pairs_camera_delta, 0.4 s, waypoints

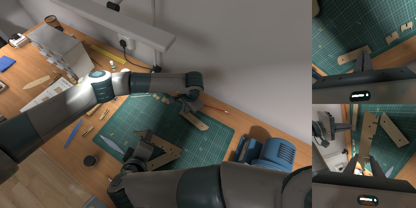R -37 136 597, 13 -26 96, -44 85 29, 47. L 156 35 779, 8 43 90, -53 -75 40, 4. Base. Camera 763, -2 -46 -89

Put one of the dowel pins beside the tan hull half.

R: position x=+0 y=+0 z=+0 rotation rx=-0.3 ry=+0.4 rz=+0.3 grip=-10 | L: position x=+0 y=+3 z=+4 grip=-2 | base forward=+0 left=+0 turn_left=+0.0
